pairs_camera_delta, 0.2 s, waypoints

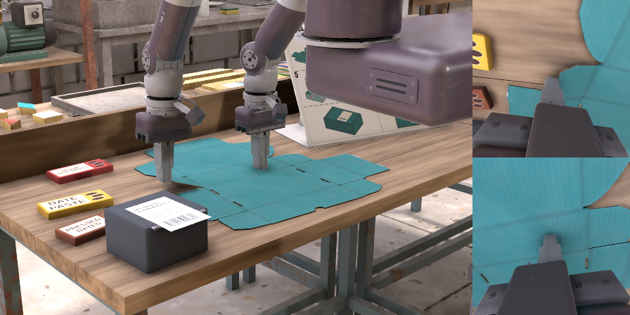R 50 11 1500, 1 95 32, 82 -19 54, 0. L -138 33 1367, -3 96 29, 81 -15 57, 0. Base. Camera 493, 0 -95 -31

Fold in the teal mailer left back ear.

R: position x=+0 y=+9 z=+2 rotation rx=-0.2 ry=-0.6 rz=+0.0 | L: position x=+32 y=-43 z=+11 rotation rx=-0.1 ry=+0.6 rz=-0.4 grip=+1 | base forward=+0 left=+0 turn_left=+0.0
